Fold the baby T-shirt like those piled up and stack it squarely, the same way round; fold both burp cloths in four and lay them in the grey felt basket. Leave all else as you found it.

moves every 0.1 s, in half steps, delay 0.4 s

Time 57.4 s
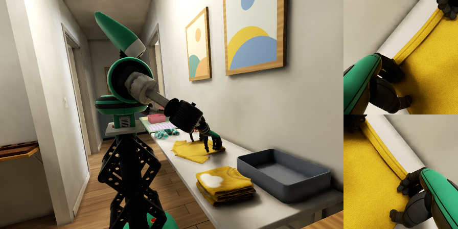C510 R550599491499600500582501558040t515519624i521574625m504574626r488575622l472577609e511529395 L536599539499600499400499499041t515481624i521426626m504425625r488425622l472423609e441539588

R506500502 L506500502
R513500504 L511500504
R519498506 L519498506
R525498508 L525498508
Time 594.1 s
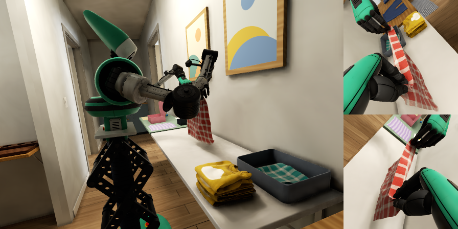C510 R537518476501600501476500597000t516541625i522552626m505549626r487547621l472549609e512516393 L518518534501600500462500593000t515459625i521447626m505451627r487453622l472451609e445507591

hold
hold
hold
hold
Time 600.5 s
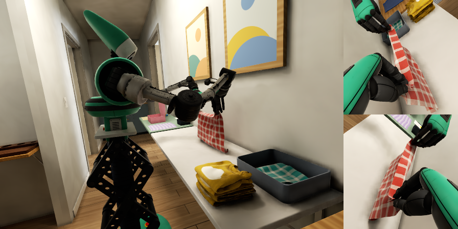C510 R559543484501600500476500597000t516541625i522552626m505549626r487547621l472549609e514522404 L540544541500600500462500592000t515459625i521447626m505451627r487453622l472451609e455514583

R460542487 L462540487
R462542487 L462540487
R462540487 L460540487
R463540486499500502500 L460538487
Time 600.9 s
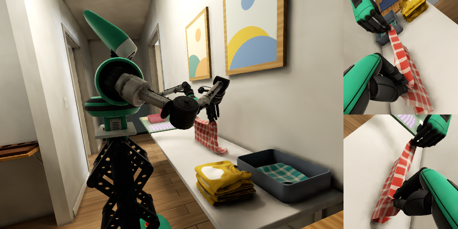C510 R550552481501600500476500597000t516541625i522552626m505549626r487547621l472549609e509526396 L531553538500600500462500592000t515459625i521447626m505451627r487453622l472451609e447519587

R461540485 L462540487
R460540487 L462540487
R460538487 L460540487
R462538487 L459538489
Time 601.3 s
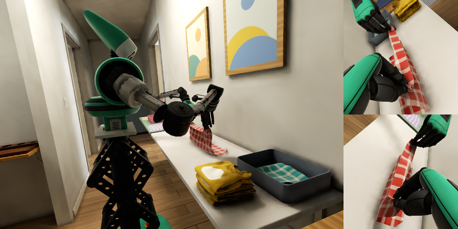C510 R541562478501600500476500597000t516541625i522552626m505549626r487547621l472549609e503530389 L523562535500600500462500592000t515459625i521447626m505451627r487453622l472451609e439520589

R462540487 L460538487
R460540487 L460540487
R458540486 L460540487
R458538486 L460538487
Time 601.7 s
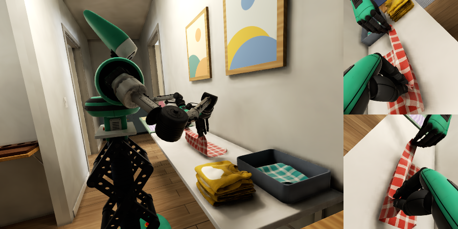C510 R533570475500600499476501597000t516541625i522552626m505549626r487547621l472549609e497532383 L514570533500600500461500592000t515459625i521447626m505451627r487453622l472451609e432522591

R458538486 L460536487
R460538487 L458538486
R460538487 L458538486
R460538487 L460538487498502499500
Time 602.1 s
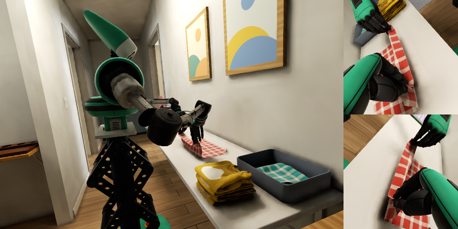C510 R524579472500600499476501597000t516541625i522552626m505549626r487547621l472549609e492533378 L505579530500600500462500592000t515459625i521447626m505451627r487453622l472451609e425523592

R458538486 L460538487
R458538486 L460538487500500500500
R462538487 L462536487
R470530490 L468530489
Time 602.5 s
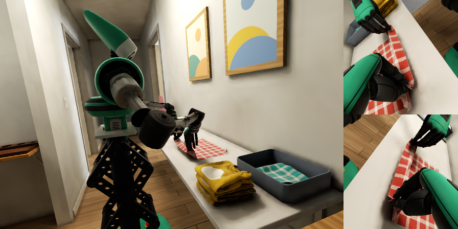C510 R515588470500600499476501597000t516541625i522552626m505549626r487547621l472549609e486533373 L496588527500600500462500592000t515459625i521447626m505451627r487453622l472451609e420524592

R479522493 L477522492
R489512496 L489512496
L496504499
hold
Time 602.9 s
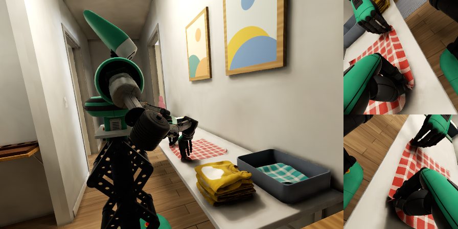C510 R507596467500600499476501597000t516541625i522552626m505549626r487547621l472549609e482532369 L488596524500600500462500593000t515459625i521447626m505451627r487453622l472451609e415524592

hold
hold
R501498498t505539478
Rt503528486i498487494m500495496r499506501l499505501
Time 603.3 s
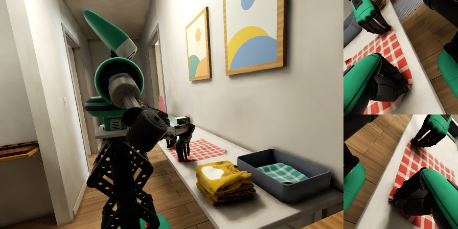C510 R504599466500600499476501597000t516541625i522552626m505549626r487547621l472549609e480532368 L485599523500600500462500593000t515459625i521447626m505451627r487453622l472451609e413524592

R501500496t501503496i499504498m499510500r500511500l498512501
R502500494t499485500i499515501m499516500r499520500l499518500
R502498494502498501500t499482500i499516499m500514499r500514500l501518499
R502498494t500482501i499514500m500513499r501509500l502511499
R502500494t500493500i499505499m500507499r501505500l501506500
R502500494i500501500m500503500
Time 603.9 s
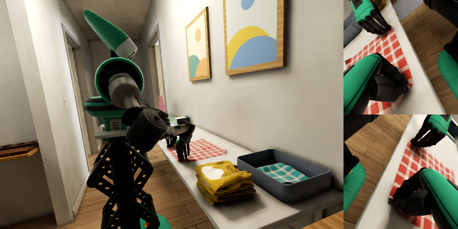C510 R504599465500600499476501597000t516541624i523554626m505552626r487552622l471554610e480532368 L485599523500600500462500593000t515459625i521447626m505451627r487453622l472451609e413524592

R502500494l500501500
R502498494r500501500
R501498496
hold
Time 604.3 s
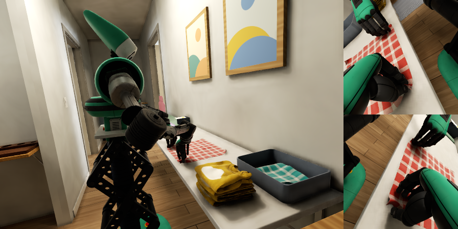C510 R504599464500600500475500597031t515524624i521570625m504569625r488567622l472571609e480531367 L485599523500600500462500593000t515459625i521447626m505451627r487453622l472451609e413524592

R499500497
hold
hold
hold
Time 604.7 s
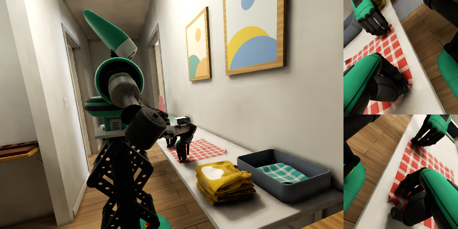C510 R505599463500600500475500597030t515524624i521569625m504569625r488570622l472572609e480530367 L485599523500600500462500593000t515459625i521447626m505451627r487453622l472451609e413524592

R503482499501502498500
R504466499
R514458502498508499500
R528456511500516500500
R546462519500524500500
